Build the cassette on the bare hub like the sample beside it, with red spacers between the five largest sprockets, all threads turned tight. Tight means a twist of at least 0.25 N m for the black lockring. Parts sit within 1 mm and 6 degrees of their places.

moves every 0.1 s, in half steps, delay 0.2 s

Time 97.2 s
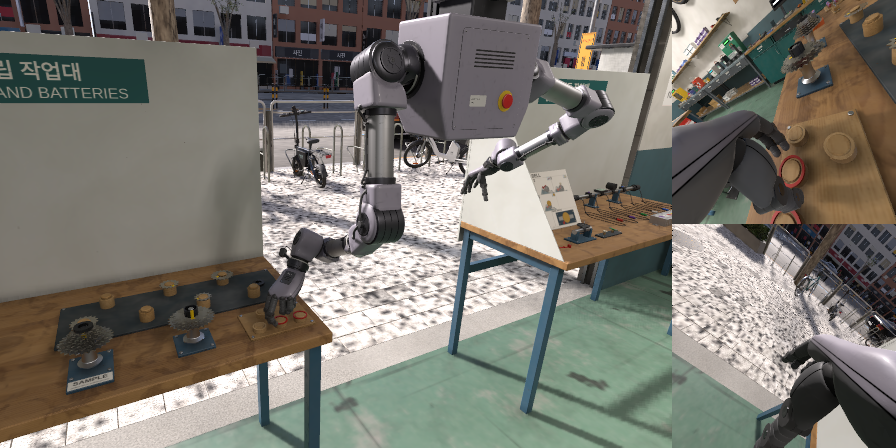C520 R646608652500600500453500588096t515488623i526605624m505606625r484606622l460602603e701518575 L465663504499600498553502585053t515487625i524419625m505419625r489460567l473462560e528579472

hold
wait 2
Lt500497500i500503500m500504500
Lt500493500i499507500m500505500
Lt500495500m500505500
Lt500496500i500505500m500505500
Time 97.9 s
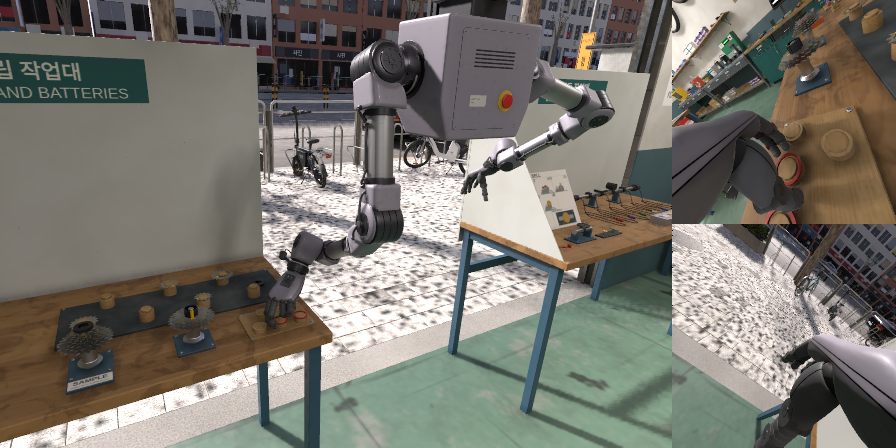C520 R646608652500600500453500588096t515488623i526605624m505606625r484606622l460602603e701518575 L465664504499600498553502585050t515486625i523420625m505421626r489460567l473462560e528580472

Lt500496500i500505500m500505500
Lt500496500m500504500
Lt500498500i500501500m500501500r500500499
Lt501494499i500503499m500502499r500500498l500500498
Lt501490498i500504499m500503498r500500497
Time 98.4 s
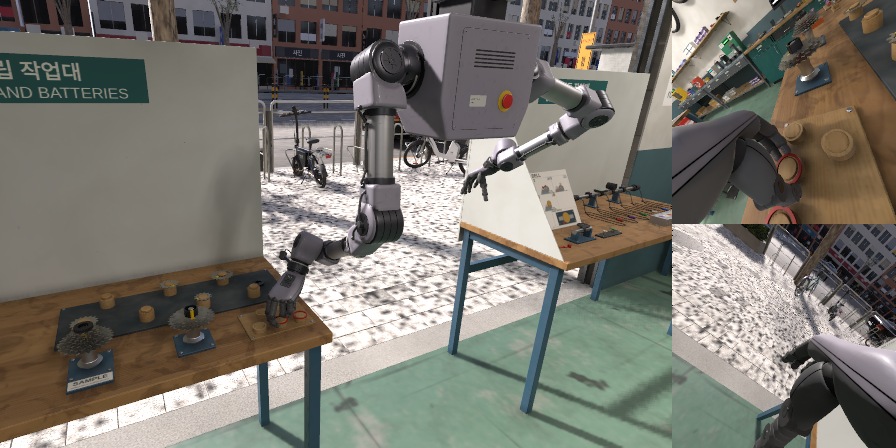C520 R646608652500600500453500588096t515488623i526605624m505606625r484606622l460602603e701518575 L465664504499600498553502585039t515481625i523427626m505427626r489460566l473462560e528580472

Lt501491498r500500497l500500497
Lt501490498i499506499m500505499r500500497
Lr500500497l500500498
Lr500500497l500500498
Lr500500497l500500498
hold
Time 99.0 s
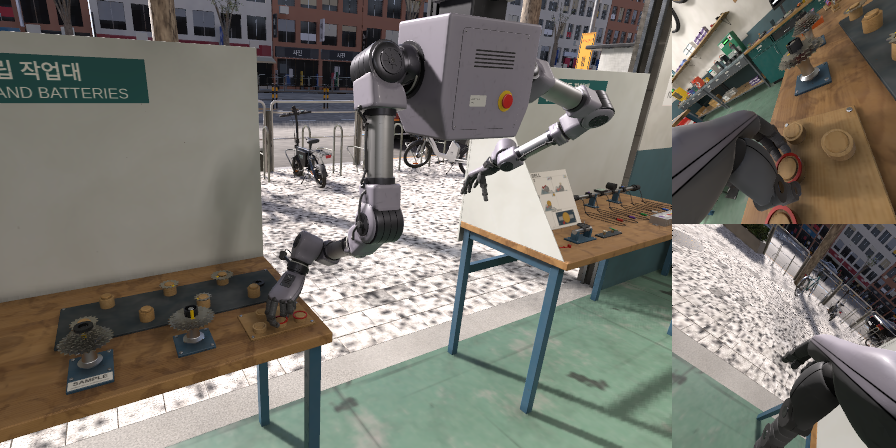C520 R646608652500600500453500588096t515488623i526605624m505606625r484606622l460602603e701518575 L465664504499600498553502585037t515480624i523427625m505428625r489460561l473462556e528580472

L500490500t500491499r500499497l500499498
L500472500
L493448497
L484424494500502500500t501490498r500499499l500499498
L469412487500506500500
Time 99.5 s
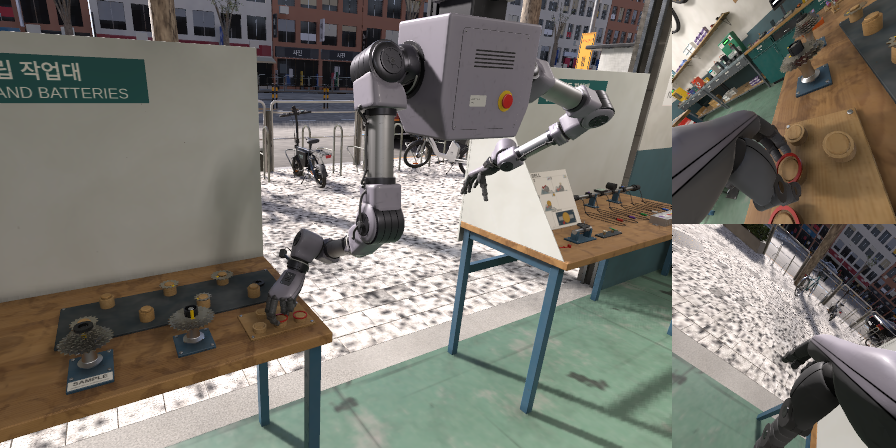C520 R646608652500600500453500588096t515488623i526605624m505606625r484606622l460602603e701518575 L465660504499600498553502585037t515480624i523428625m505428625r488459557l473461553e529579470

L456412482500508500500
L439424477500512500500r500499499l500499499
L426446471500516500500
L415468467498520501500
L407486462498524501500
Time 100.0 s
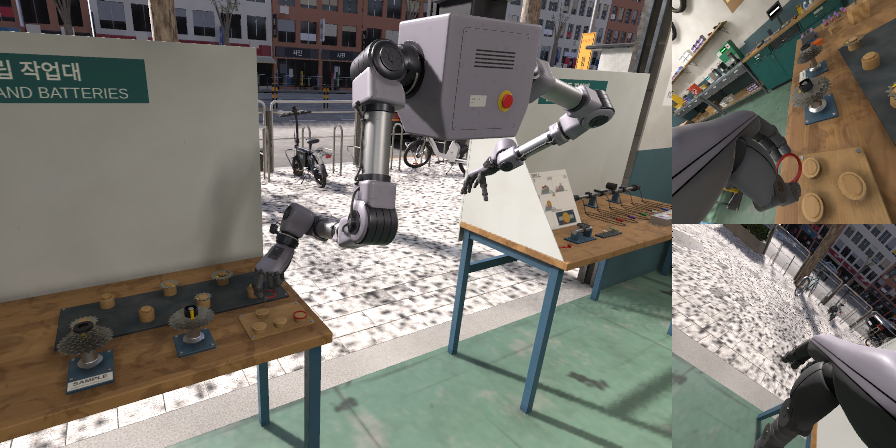C520 R646608652500600500453500588096t515488623i526605624m505606625r484606622l460602603e701518575 L454639500499600499559502581037t515480624i523428625m505428625r488458556l472460551e517573455

L407496462500524500500
L405500462500524500500
L405500462500526500500
L406500461500530500500
L413502463500530500500
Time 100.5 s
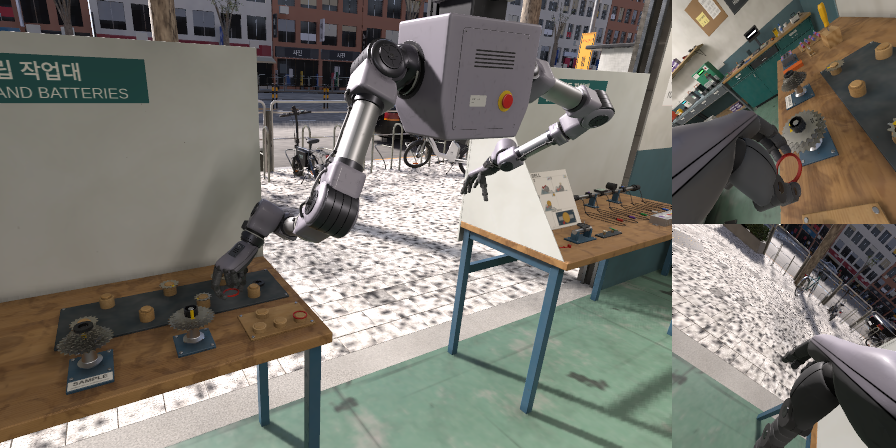C520 R646608652500600500453500588096t515488623i526605624m505606625r484606622l460602603e701518575 L429636490498600499575502566037t515480624i523428625m505428625r488457556l472459551e494561444

L426510471500526500500
L451520483501518502500
L477528492501510502500
L495524496
L502512499
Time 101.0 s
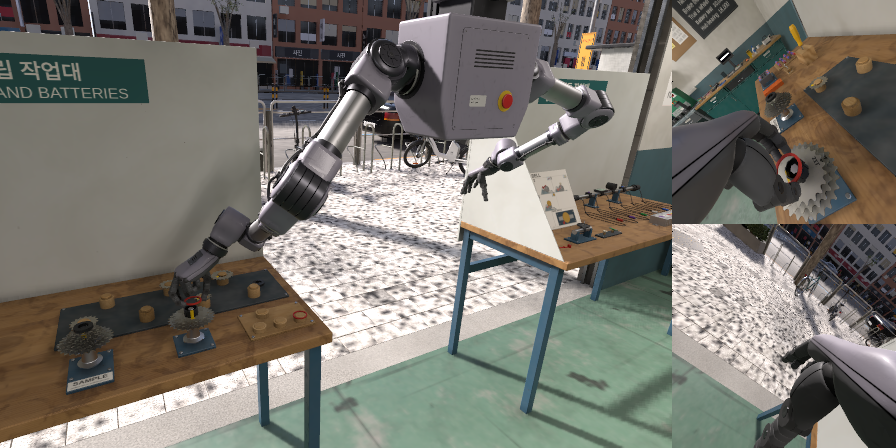C520 R646608652500600500453500588096t515488623i526605624m505606625r484606622l460602603e701518575 L410639483498600499588502548037t515480624i523428625m505428625r488457556l472459551e486555443

hold
hold
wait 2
L500502500
L500504500
L500504500
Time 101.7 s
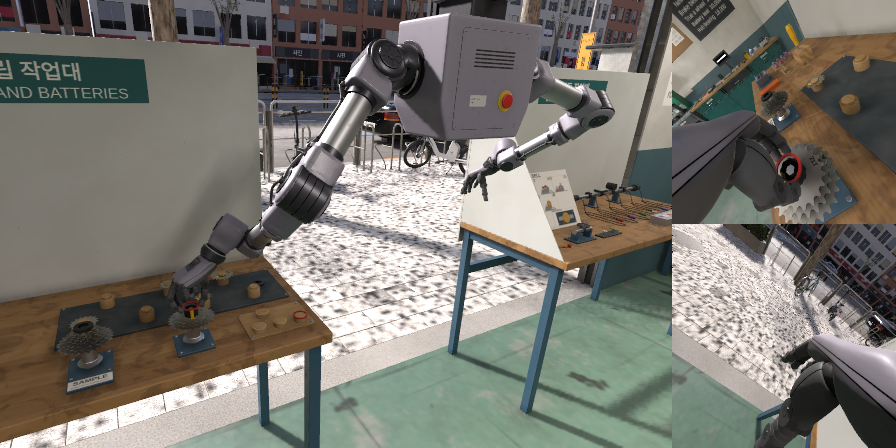C520 R646608652500600500453500588096t515488623i526605624m505606625r484606622l460602603e701518575 L410642482498600499588502548037t515480624i523428625m505428625r488457556l472459551e487556444

hold
hold
L498502501
hold
L500502500
hold
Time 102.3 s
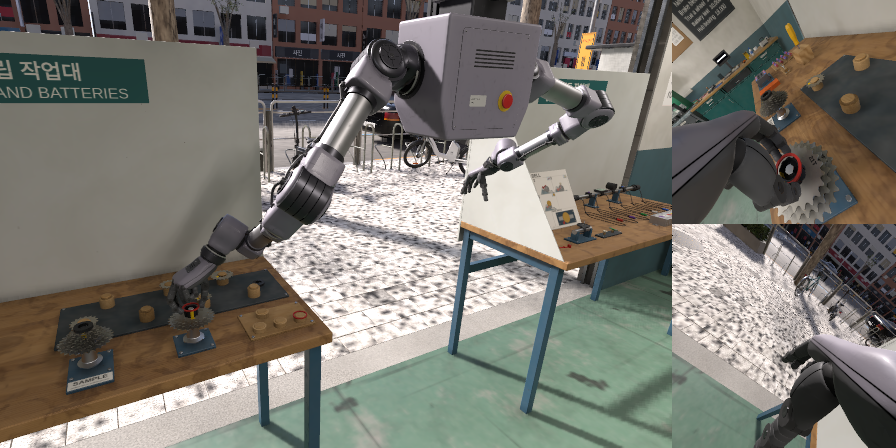C520 R646608652500600500453500588096t515488623i526605624m505606625r484606622l460602603e701518575 L410643482498600499588502548037t515480624i523428625m505428625r488457556l472459551e487557444

hold
L500502500
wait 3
L500502500
hold
Lt502490499
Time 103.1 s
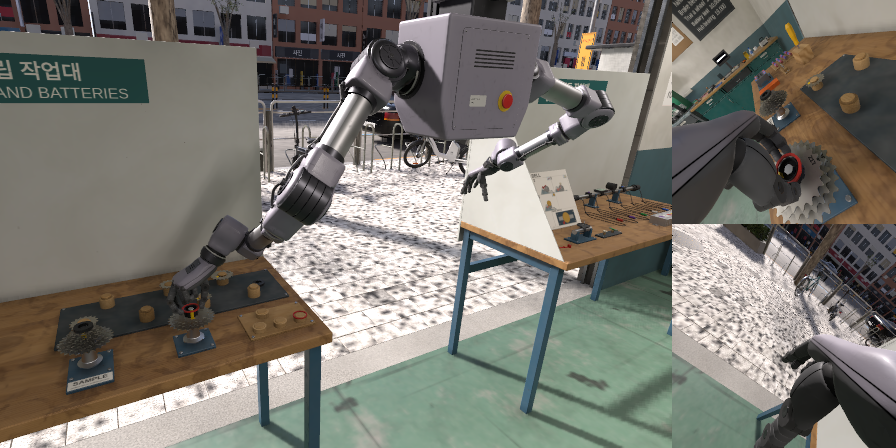C520 R646608652500600500453500588096t515488623i526605624m505606625r484606622l460602603e701518575 L410643482498600499588502548037t515480624i523428625m505428625r488457556l472459551e487557445

hold
hold
L501508502
L501514502
L501512502
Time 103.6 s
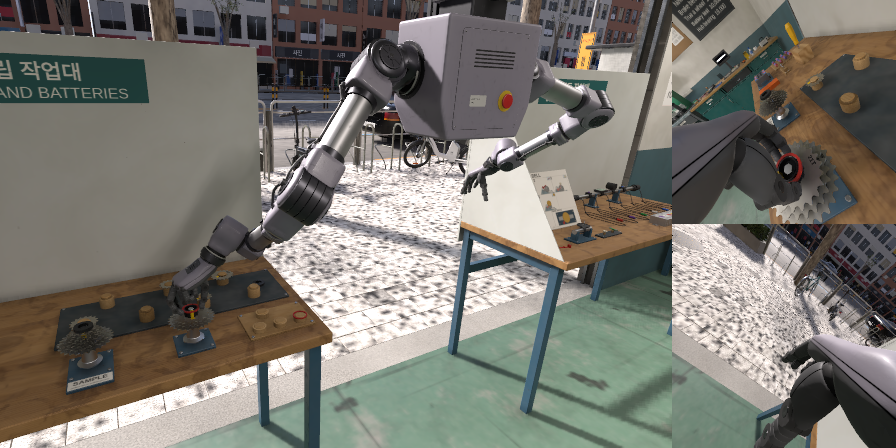C520 R646608652500600500453500588096t515488623i526605624m505606625r484606622l460602603e701518575 L410644482498600499588502548037t516480625i523428625m505428625r488457556l472459551e487558445

L500504500t501493498i500504499m500503499
Lt500498500i500502500m500501500
Lt500501500i500499500m500499500
hold
Lt500501500i500499500m500499500
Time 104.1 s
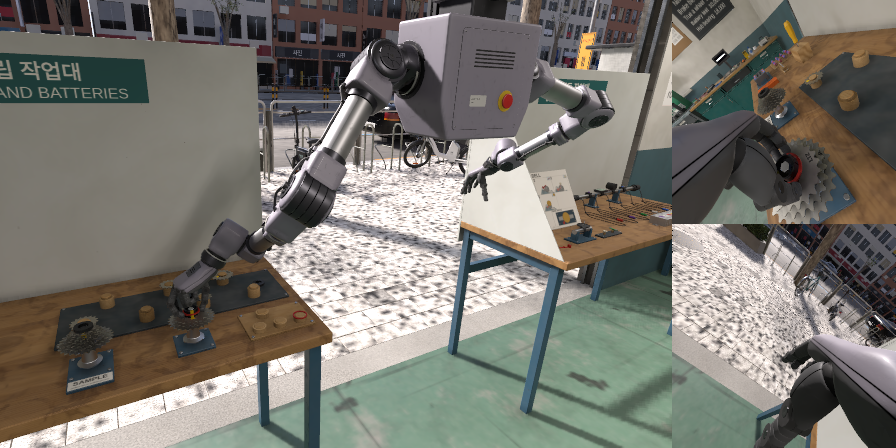C520 R646608652500600500453500588096t515488623i526605624m505606625r484606622l460602603e701518575 L410645482498600499588502548038t515481625i523427625m505427625r488457556l472459551e488559446

Lt500501500i500499500m500499500
Lt500503500i500497500m500497500
Lt500507500i501494500m500494500r500501503l500501502
Li500495500r500501505l501502505
Lt500506500r500501505l501502506
Lt500501500r500501506l500502505
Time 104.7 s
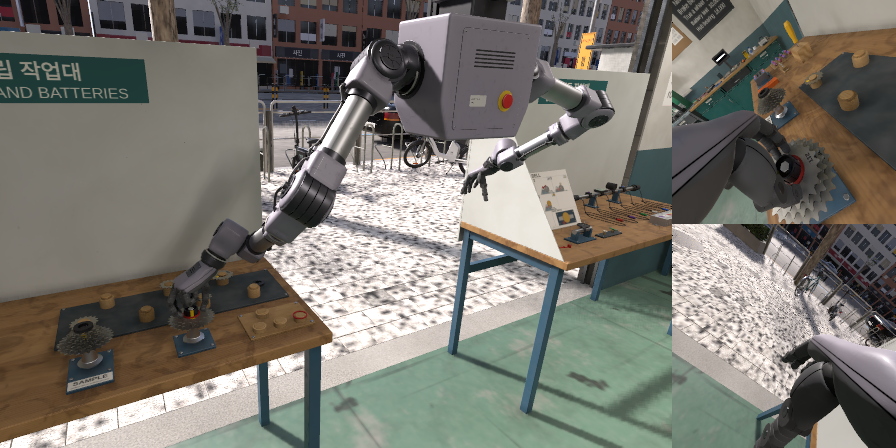C520 R646608652500600500453500588096t515488623i526605624m505606625r484606622l460602603e701518575 L410645482498600499588502548048t515485625i523422625m505422625r488458557l472460552e488559446

Lt500498500r500501505l500501504
Lr500501504
hold
hold
L500492500r500500501
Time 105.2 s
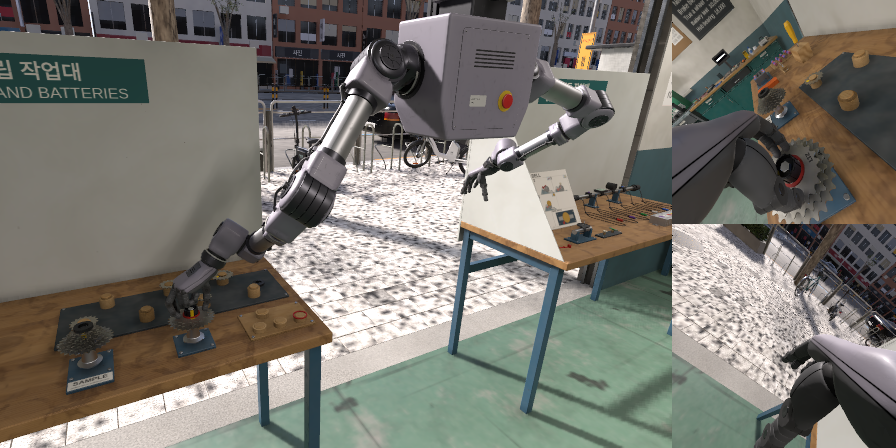C520 R646608652500600500453500588096t515488623i526605624m505606625r484606622l460602603e701518575 L410645482498600499588502548051t515487625i523420625m505420625r489460565l473462559e488559446

L500484500
L499470498
L500460500
L500464500
L500476500
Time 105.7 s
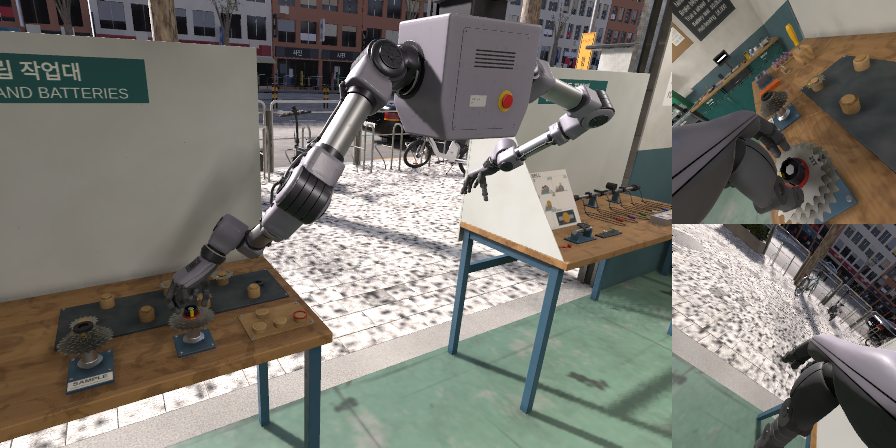C520 R646608652500600500453500588096t515488623i526605624m505606625r484606622l460602603e701518575 L410639482498600499588502548051t515486625i523420625m505420625r489460566l473462559e485554442

L500488500
hold
hold
hold
R500502500e500502500
R500510500e500510500 L500498500e494498495
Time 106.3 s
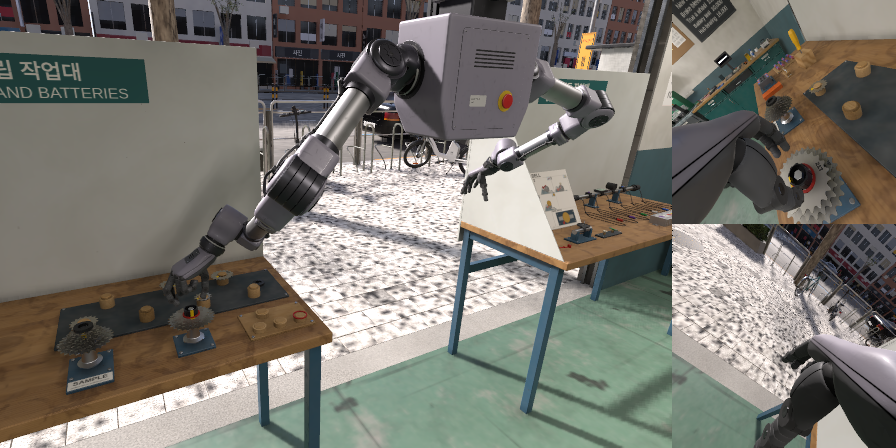C520 R646608652500600500453500588096t515488623i526605624m505606625r484606622l460602603e701518575 L410636482498600499588502548051t515486625i523420625m505420625r489460566l473462559e483551440

R500520500e500520500 Le485496489
R500528500e500528500 Le478494483
R498532501e501530502 Le474490484
R498534501e501532502 Le468486486
R500532500e500532500 L498500501e469484487
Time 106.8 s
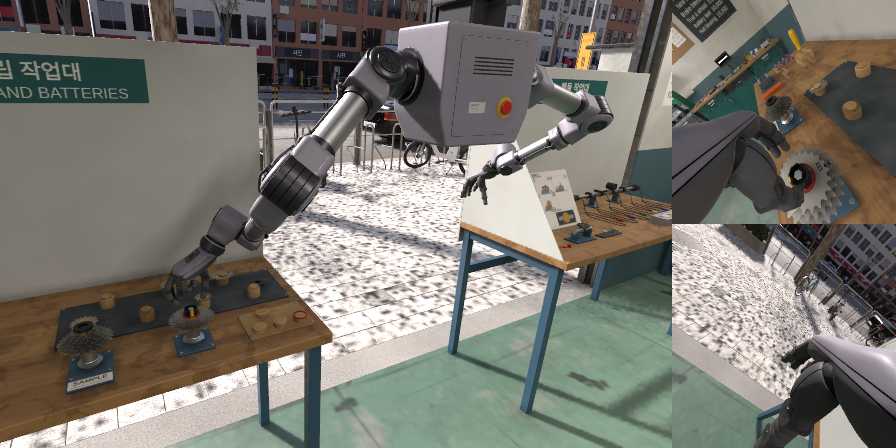C520 R647613652500600500453500588096t515488623i526605624m505606625r484606622l460602603e701523575 L410636482498600499588502548051t515486625i523420625m505420625r489460566l473462559e479550437

R500524500e500526500 L498500501e473486492
R500516500e500518500 L500502500e482490495
R500508500e500508500 Le490494497
hold
hold
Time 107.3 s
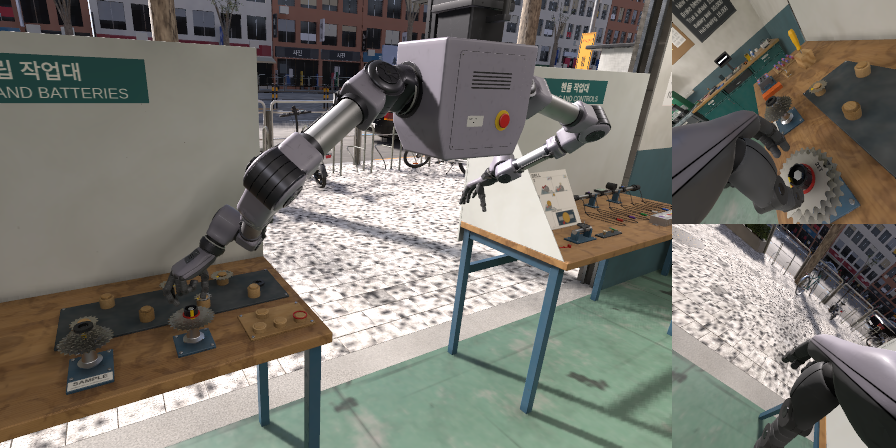C520 R646619652500600500453500588096t515488623i526605624m505606625r484606622l460602603e701529575 L410636482498600499588502548051t515486625i523420625m505420625r489460566l473462559e473547435

hold
L501500522500506500500t500503500i500497500m500496500
L499500544500512500500t500507500i501493500m500493500
L499500572500518500500t500510500i501490500m500490500
L497500593500524500500t500511500i501489500m500489500
L498502604500526500500t500511500i501490500m500490500
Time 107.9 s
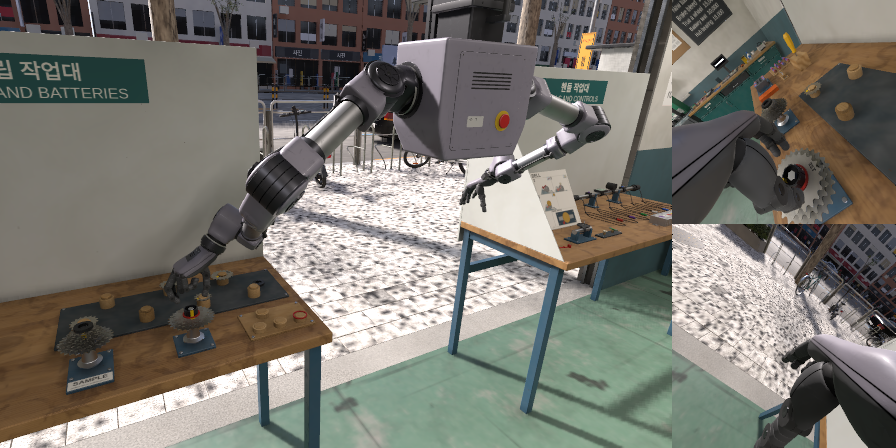C520 R646619652500600500453500588096t515488623i526605624m505606625r484606622l460602603e701529575 L410636488498600499591502542059t515490625i524416626m505415625r489460566l473462559e477555439

L496502606500524500500
L496500606500522500500
L497500603500520500500
L498500604501518502500
L497500607501518502500
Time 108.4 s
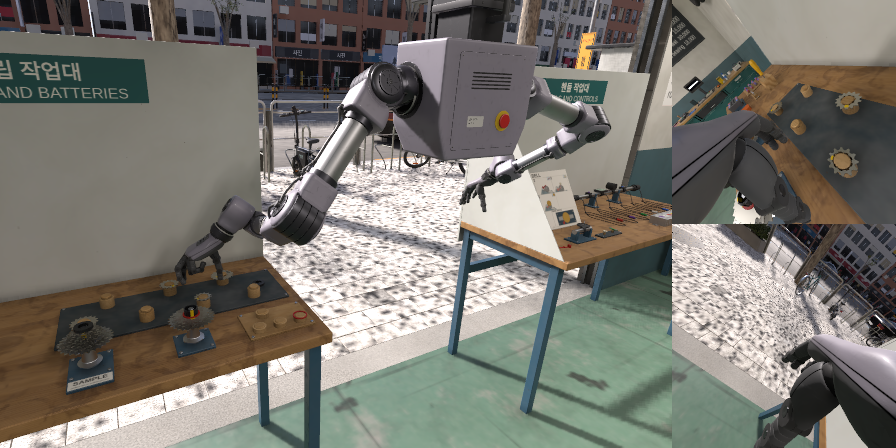C520 R646619652500600500453500588096t515488623i526605624m505606625r484606622l460602603e701529575 L409636516499600499598501522084t515503625i525404626m505404626r489460566l473462559e485576459

L497500607500520500500
L498502604500520500500
L497506603500520500500
L497514600500518500500
L497536593501516502500
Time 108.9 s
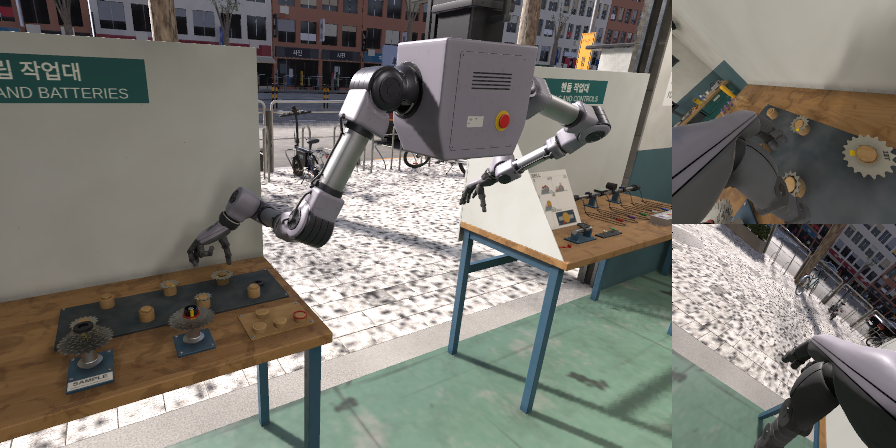C520 R646619652500600500453500588096t515488623i526605624m505606625r484606622l460602603e701529575 L409637544499600499600501504084t515503625i525404626m505404626r489460566l473462559e489585486

L499556579501514502500
L501566553500510500500
L500562534502506499500
L499552516
L500538503501500502500
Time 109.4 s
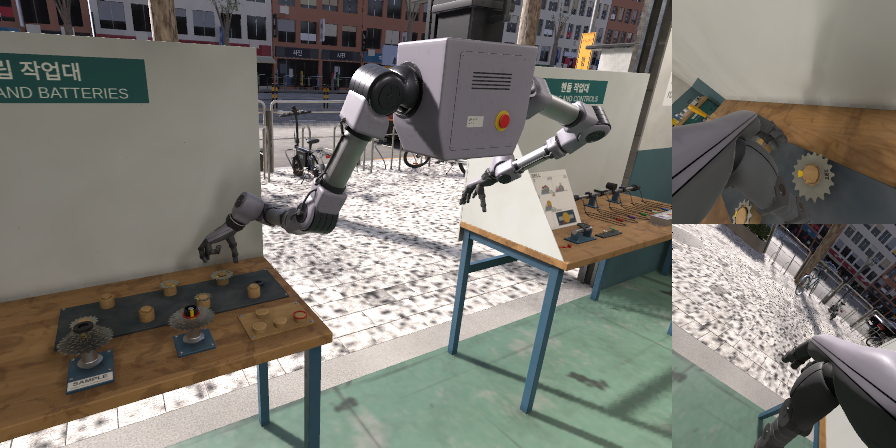C520 R646619652500600500453500588096t515488623i526605624m505606625r484606622l460602603e701529575 L408649565499600499600501491084t515503625i525404626m505404626r489460566l473462559e491585507

L500524500
hold
hold
hold
hold
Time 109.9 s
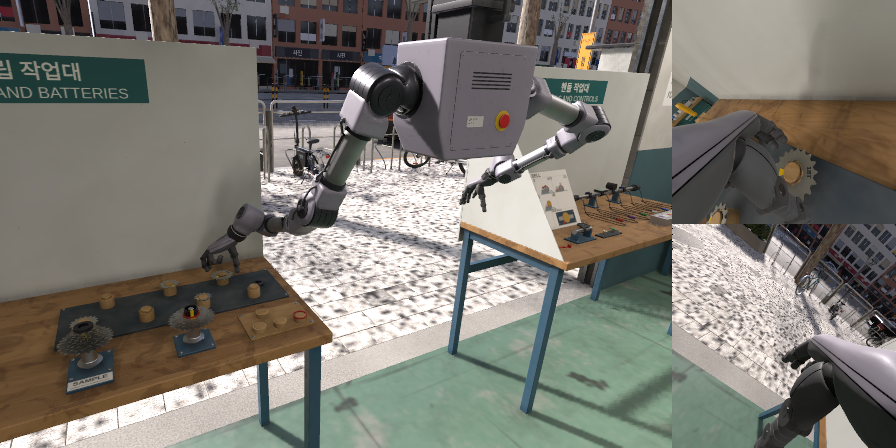C520 R646619652500600500453500588096t515488623i526605624m505606625r484606622l460602603e701529575 L408655566499600500600501491084t515503625i525404626m505404626r489460566l473462559e491584510

L500506497
L499510498
L499514498
L498516501
L500516500
L500514500
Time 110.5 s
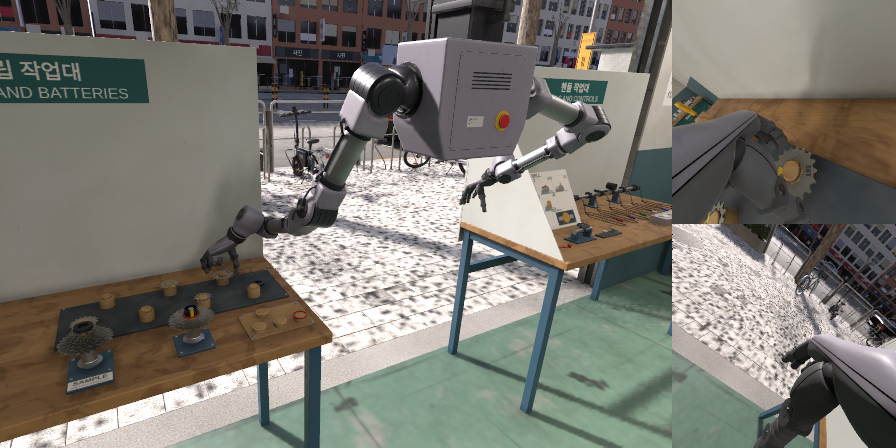C520 R646619652500600500453500588096t515488623i526605624m505606625r484606622l460602603e701529575 L408658566499600500600501491084t515503625i525404626m505404626r489460566l473462559e491584511

L500510500
hold
hold
hold
Lt500498500i500503500m500503500
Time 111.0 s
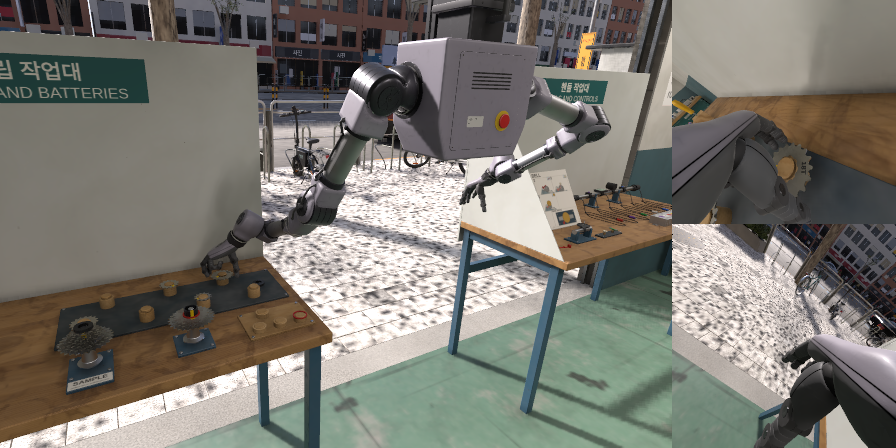C520 R646619652500600500453500588096t515488623i526605624m505606625r484606622l460602603e701529575 L408660566499600500600501491084t515503625i525404626m505404626r489460566l473462559e490583512

Lt500494500i499506500m500507500
Lt500491500i499509500m500505500
Lt500492500i500504500m500505500
Lt500497500i500504500m500504500
Lt500499500i500501500m500501500
Lt500495500i500503500m500503499r500500498l500500498
Lt500491500i500504500m500503499r500500497
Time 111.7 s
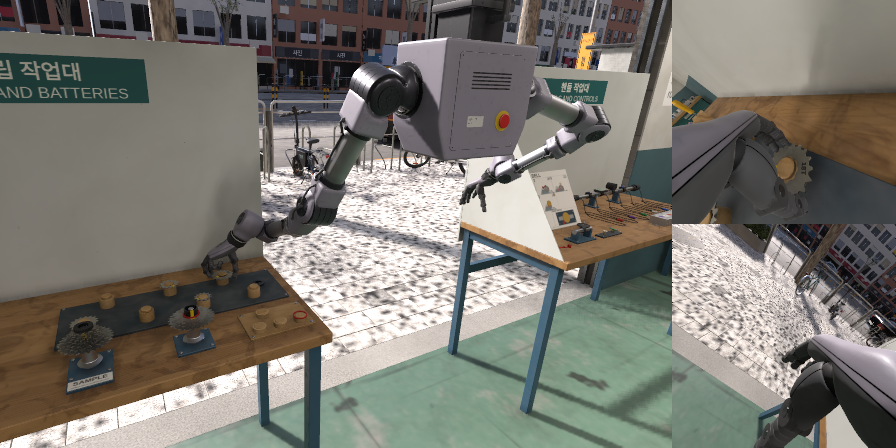C520 R646619652500600500453500588096t515488623i526605624m505606625r484606622l460602603e701529575 L408660566499600500600501491070t515497625i524411626m505411626r489460566l473462559e490583512

Lt500492500l500500497
Lt500491500i500506500m500505500r500500497
Lm500506500r500500497l500500498
Lt501491500l500500498
Lr500500497l500500498
L500488500
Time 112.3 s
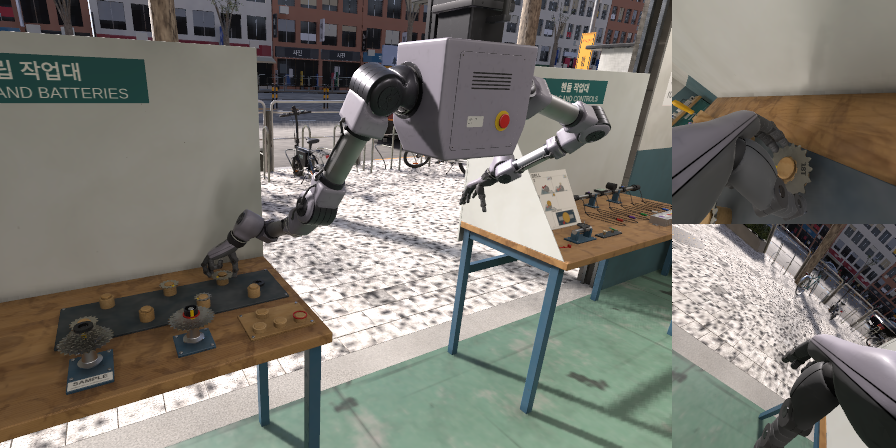C520 R646619652500600500453500588096t515488623i526605624m505606625r484606622l460602603e701529575 L408660566499600500600501491068t515496624i524412625m505412625r489460561l473462555e490583512

L500466500t501490500r500499497l500499498
L499440488500496500500
L500418473500490500500
L501414450500484500500r500499498l500499498
L502420430499478498500
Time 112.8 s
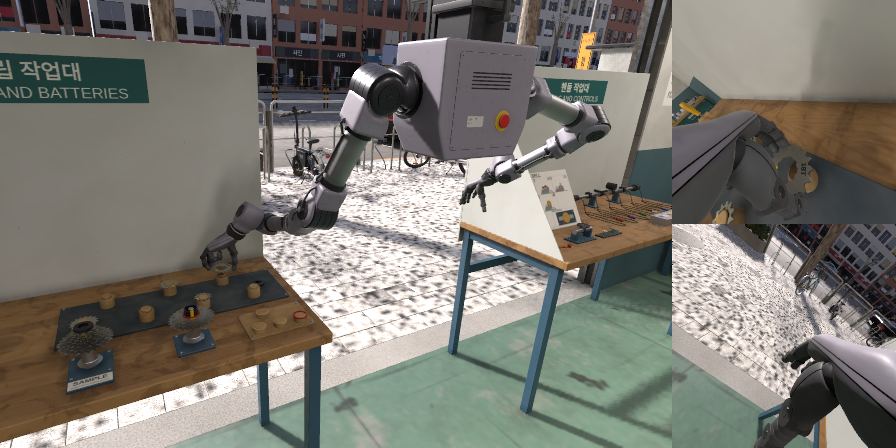C520 R646619652500600500453500588096t515488623i526605624m505606625r484606622l460602603e701529575 L408649563498600500600502494068t515495624i524412625m505412625r488459558l473462553e491585505

L502444413499470498500
L502470403499466498500
L504490394499462498500
L502498388500460500500
L502500391500462500500
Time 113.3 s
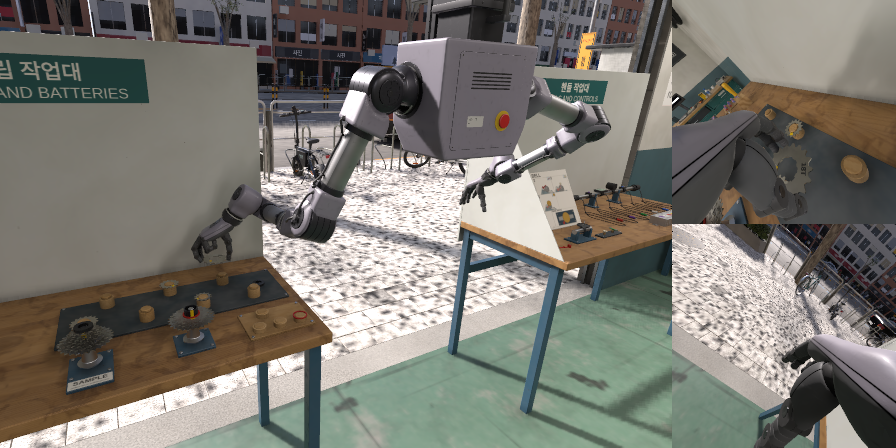C520 R646619652500600500453500588096t515488623i526605624m505606625r484606622l460602603e701529575 L409636540499600500598501522068t515495624i524412625m505412625r488458556l472461551e489585484

L502500391500462500500
L502500391499462498500
L501500394499464498500
L502500403499464498500
L503500414498462501500
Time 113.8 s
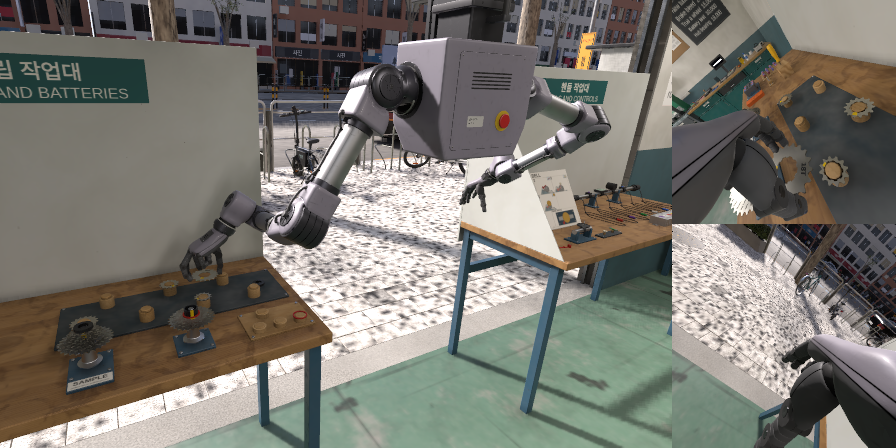C520 R646619652500600500453500588096t515488623i526605624m505606625r484606622l460602603e701529575 L409636511499600500584501554068t515495624i524412625m505412625r488458556l472461551e484577462

L502500420498460501500
L502500423499462498500
L500504424499464498500
L500510431500466500500
L503520449500474500500
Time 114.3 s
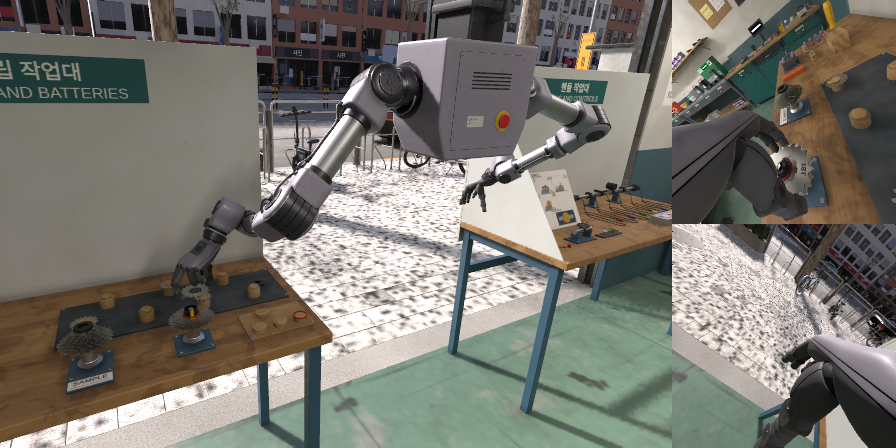C520 R646619652500600500453500588096t515488623i526605624m505606625r484606622l460602603e701529575 L410636490499600499561501579068t515495624i524412625m505412625r488458556l472461551e478566450

L502528474499488498500
L503528493499496498500
hold
hold
hold
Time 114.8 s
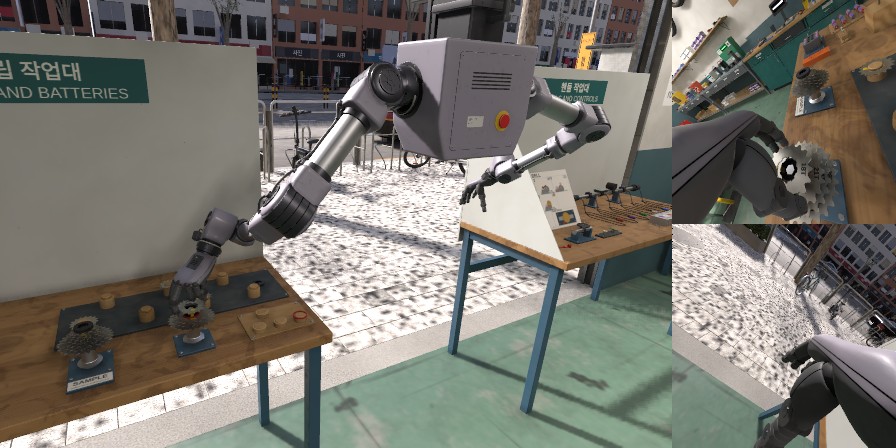C520 R647619652500600500453500588096t515488623i526605624m505606625r484606622l460602603e701529575 L410642482500600499551501586068t515495624i524412625m505412625r488458556l472461551e479566450

hold
hold
L498500501
L497500500500502500500
L497500500
L499502498500502500500
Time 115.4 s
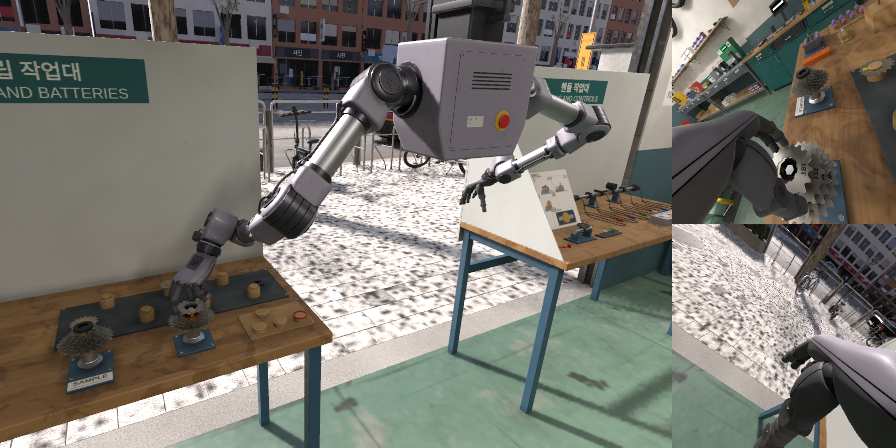C520 R646619652500600500453500588096t515488623i526605624m505606625r484606622l460602603e701529575 L410642483500600499551501586068t515495624i524412625m505412625r488458556l472461551e479567450

L500504500
L500504500
hold
hold
hold
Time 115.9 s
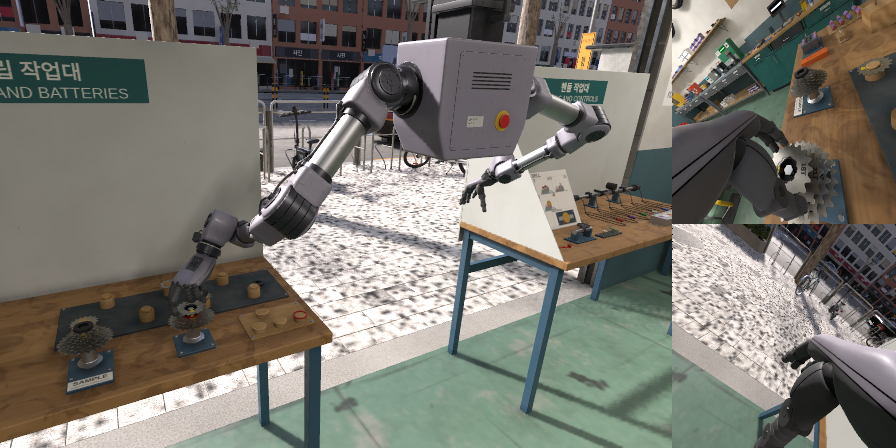C520 R646619652500600500453500588096t515488623i526605624m505606625r484606622l460602603e701529575 L410643482500600499552501585068t515495624i524412625m505412625r488458556l472461551e479567450

L500502500
hold
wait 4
L500502500
hold
hold
